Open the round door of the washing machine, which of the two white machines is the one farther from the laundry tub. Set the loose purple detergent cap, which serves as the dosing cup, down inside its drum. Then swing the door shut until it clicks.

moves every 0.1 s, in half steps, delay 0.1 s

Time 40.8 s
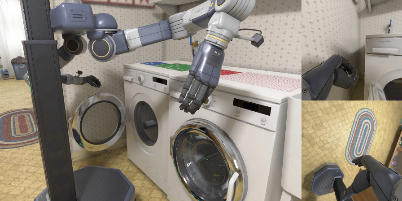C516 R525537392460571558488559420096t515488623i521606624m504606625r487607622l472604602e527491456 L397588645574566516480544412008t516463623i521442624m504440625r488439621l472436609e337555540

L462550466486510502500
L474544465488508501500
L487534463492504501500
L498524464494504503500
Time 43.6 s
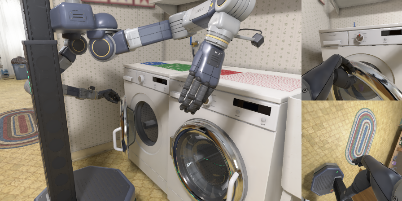C516 R525538391460571558488559420096t515488623i521606624m504606625r487607622l472604602e527490456 L443602593577564497456550425013t515467624i521439625m504439626r488439621l472436609e353561513

L561500503506502497500
L557500505506502499500
L551502506506502499500
L547500508506502499500
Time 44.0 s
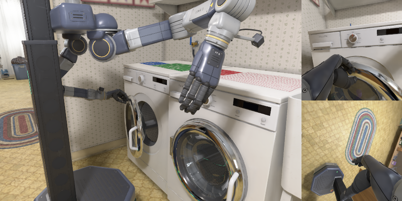C516 R525538391460571558488559420096t515488623i521606624m504606625r487607622l472604602e527491456 L457602593578563499456553428013t515467624i521439625m504439626r488439621l472436609e357567518

L542500511508500499500
L537500510508500499500
L531500510506500501500
L527500511506500501500
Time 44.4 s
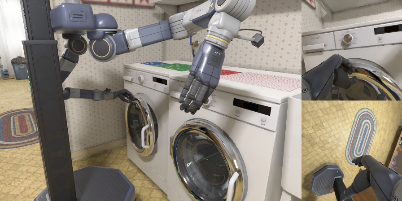C516 R525538391460571558488559420096t515488623i521606624m504606625r487607622l472604602e527491456 L466602596578563502455557431013t515467624i521439625m504439626r488439621l472436609e363572522

L523500509506500499500
L519500510504500500500
L513500507504500500500
L509500505504500500500
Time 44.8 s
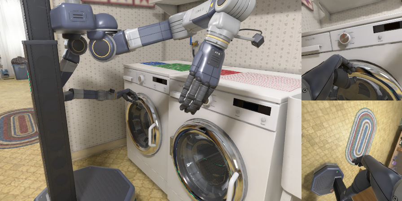C516 R525538391460571558488559420096t515488623i521606624m504606625r487607622l472604602e527490456 L471602598578563504455560434013t515467624i521439625m504439625r488439621l472436609e366575525

hold
hold
Lm500496501
hold
L500500498t500504500i500496500m499490501r500495500l500496500e493498507
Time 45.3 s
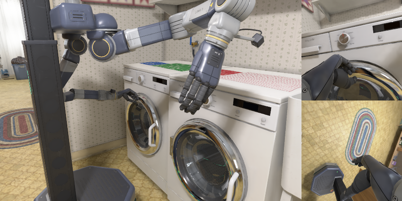C516 R525538391460571558488559420096t515488623i521606624m504606625r487607622l472604602e527491456 L472602598578563506455561434011t515467624i521439625m504442624r488439621l472436609e367576525

L484500488498500504500t500512500i500488500m499481501r500490500l500488500
L465498478499502506500m500480501r500490500l501490500
L446498468497502508500m500489500r500492500l500493500
L439496461497500508500m501500500
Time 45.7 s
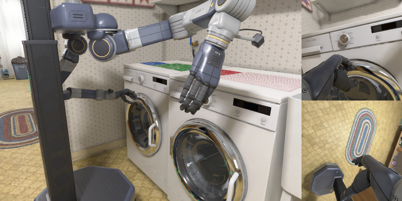C516 R525538392460571558488559420096t515488623i521606624m504606625r487607622l472604602e527490456 L467602595575565505453559434036t515477624i521428625m504424625r488429621l473426610e363573524

L439496463497500508500m500504500
L446496466497500508500e460456471
L452496474497500506500
L461496479497502504500
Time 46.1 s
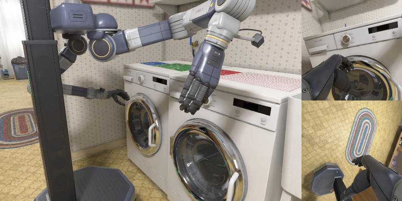C516 R525538391460571558488559420096t515488623i521606624m504606625r487607622l472604602e527490456 L454601587571571503449554433037t515479624i521427625m504427625r488426621l472425610e354563515

L476498487
hold
L498500500500500500500
hold
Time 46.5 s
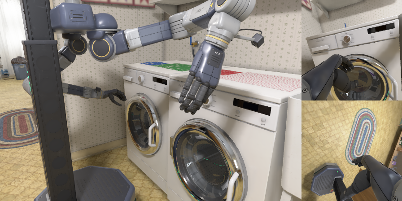C516 R525538391460571558488559420096t515488623i521606624m504606625r487607622l472604602e527490456 L450601584570572502448553433037t515479624i521427625m504427625r488426621l472425610e351559512

hold
hold
hold
hold
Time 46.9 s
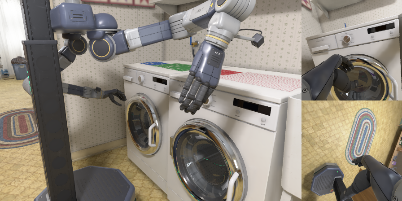C516 R525538391460571558488559420096t515488623i521606624m504606625r487607622l472604602e527490456 L450601584570572502448553433037t515479624i521427625m504427625r488426621l472425610e351559512

hold
hold
hold
hold
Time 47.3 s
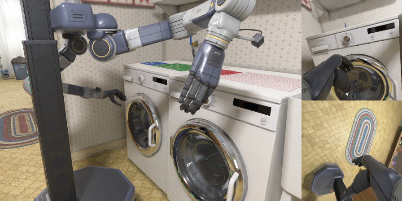C516 R525538391460571558488559420096t515488623i521606624m504606625r487607622l472604602e527490456 L450601584570572502448553433037t515479624i521427625m504427625r488426621l472425610e351559512

done
